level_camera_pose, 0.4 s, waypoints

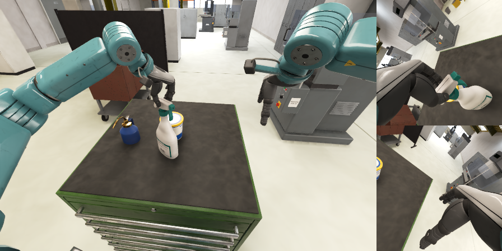R 215 238 371, 0 100 0, 32 0 95, 96, tips 15 -12 123, 21 106 124, 4 106 125. L -87 266 463, -12 99 12, -69 0 -73, 19, tips 15 -28 124, 22 -61 125, 4 -62 126. Camera 527, 0 63 78, 100 0 0
R554560343500600500532500595096t500500500i500500500m500500500 L478567366488599512431500427019t500500500i500500500m500500500

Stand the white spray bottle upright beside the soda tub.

L478567366488599512431500427024t500503500i500498500m500496500
